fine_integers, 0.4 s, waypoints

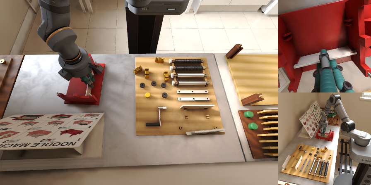R 473 -294 53, -1 -3 -100, -90 -45 2, 21. Base. Camera 765 -77 632, -37 3 -93, 3 100 2
47328,-29383,5345,26487,-16405,156,2050,0,0,0

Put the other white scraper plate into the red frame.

47413,-28952,8036,26497,-16411,165,2053,0,1,0
